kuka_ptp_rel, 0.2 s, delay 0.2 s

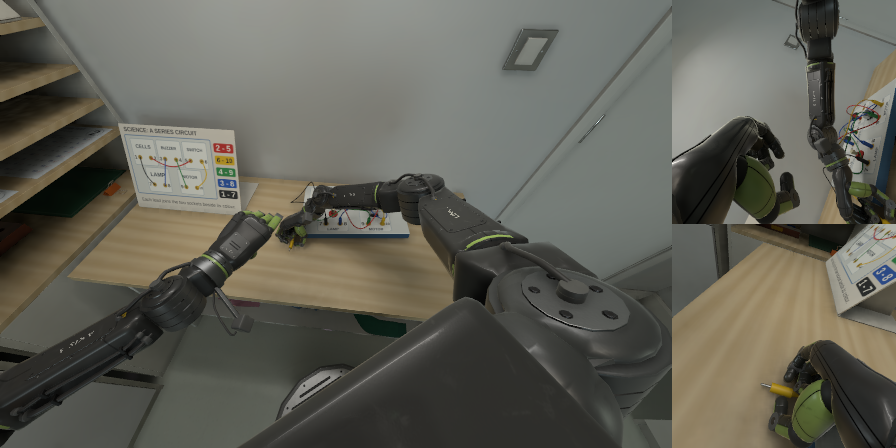R joints 66 30 -97 56 -52 38 141, 549 -116 -1, -26 25 -93, 70 71 -1, 9, tips 18 30 106, 18 64 107, 6 43 74, -10 40 66, -21 39 60. L joints 57 39 -81 124 -6 -28 41, 441 -60 240, 64 -45 -62, -7 77 -63, 9, tips 18 -30 106, 18 -64 108, 6 -43 74, -10 -40 66, -22 -39 60. Torso joints 436. Base. Head -29 50. Camera 91 -38 641, 56 -31 -77, -48 -88 0

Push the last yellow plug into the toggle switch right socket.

R: PTP_REL {A1 -0.24, A2 -0.06, A3 0.26, A4 -0.23, A5 0.27, A6 0.10, A7 -0.33}
R: GRIP(2.2)
L: PTP_REL {A1 0.06, A2 -0.05, A3 -0.01, A4 -0.17, A5 0.07, A6 0.11, A7 0.01}
L: GRIP(9.0)
